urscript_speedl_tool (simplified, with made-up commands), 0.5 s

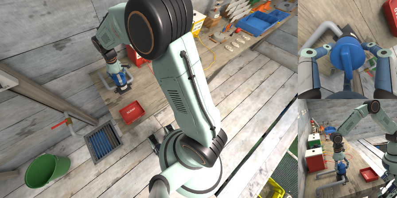R -198 530 428, 2 100 0, -56 1 -83, 73, tips 0 -44 146, 39 24 147, -38 22 147. Base. Camera 645, 0 89 46, 100 0 0

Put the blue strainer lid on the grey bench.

speedl(in_tool([0.001, -0.001, -0.003, 0.01, 0.00, -1.82]), a=5)
rq_move(152)
set_thumb([0.000, 0.008, -0.002])
set_index([-0.007, -0.006, -0.006])
set_middle([0.007, -0.005, -0.006])
set_base([0.000, 0.000, 0.000])
